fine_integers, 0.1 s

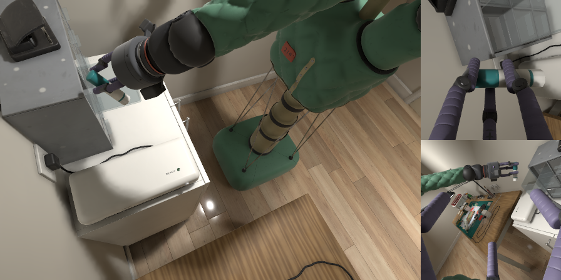R 443 -282 515, 67 74 -7, 71 -67 -23, 102. L 787 17 354, 60 -44 -66, -78 -14 -61, 34. Camera 774 385 767, -30 -35 -89, -90 42 14
44290,-28171,51522,-18161,-5546,-15239,10193,78736,1705,35355,-19188,19668,-12239,3416

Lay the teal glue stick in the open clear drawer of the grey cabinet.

44263,-28234,51521,-18156,-5561,-15250,10197,78679,279,35685,-20192,19196,-11218,10
